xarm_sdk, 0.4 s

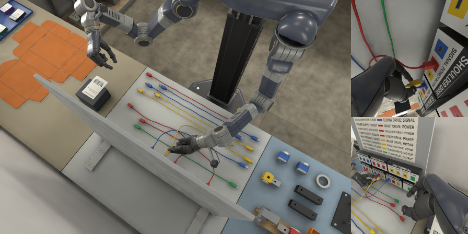R 414 -366 272, -1 62 -79, 96 23 17, 12, tips 15 28 125, 15 66 126, 6 44 74, -10 40 66, -22 39 60. L 557 9 85, 59 -81 0, 1 1 100, 3, tips 16 -34 124, 16 -59 125, 6 -45 64, -10 -42 57, -22 -41 52. Base. Camera 739 180 1056, -31 -23 -92, -54 84 -3
right.set_servo_cartesian([414.4, -365.8, 272.4, 167.9, -36.4, 110.8])
right.set_gripper_position(107)
right.move_thumb(14.7, 27.6, 124.7)
right.move_index(15.5, 65.7, 125.7)
right.move_middle(6.4, 43.6, 74.0)
right.move_ring(-10.1, 40.4, 66.2)
right.move_little(-21.6, 39.4, 59.6)
left.set_servo_cartesian([556.7, 8.7, 84.8, 89.8, 1.0, 35.9])
left.set_gripper_position(27)
left.move_thumb(15.5, -33.9, 124.0)
left.move_index(15.9, -58.8, 125.1)
left.move_middle(6.5, -45.2, 64.0)
left.move_ring(-10.4, -41.9, 56.9)
left.move_little(-21.8, -41.1, 51.6)
base.move(0.0, 0.0, 0.0)

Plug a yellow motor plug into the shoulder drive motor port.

right.set_servo_cartesian([414.3, -365.9, 272.4, 167.9, -36.4, 110.8])
right.set_gripper_position(106)
right.move_thumb(14.6, 27.6, 124.7)
right.move_index(15.4, 65.5, 125.7)
right.move_middle(6.3, 43.7, 73.6)
right.move_ring(-10.1, 40.3, 66.2)
right.move_little(-21.5, 39.5, 59.4)
left.set_servo_cartesian([577.5, 10.2, 70.9, 89.5, 1.7, 36.4])
left.set_gripper_position(5)
left.move_thumb(15.5, -41.0, 122.0)
left.move_index(16.9, -51.8, 123.1)
left.move_middle(6.5, -45.2, 63.1)
left.move_ring(-10.6, -42.1, 56.8)
left.move_little(-21.4, -41.1, 51.5)
